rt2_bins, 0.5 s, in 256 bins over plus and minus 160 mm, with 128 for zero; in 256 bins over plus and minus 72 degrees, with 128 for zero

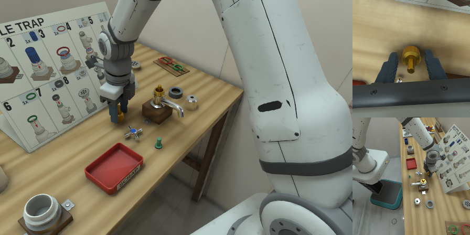R 582 67 848, 0 1 -100, 60 -80 -1, 44. Camera 51 268 1332, 59 -47 -65, -53 -84 12

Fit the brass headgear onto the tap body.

0 128 128 127 128 128 129 245
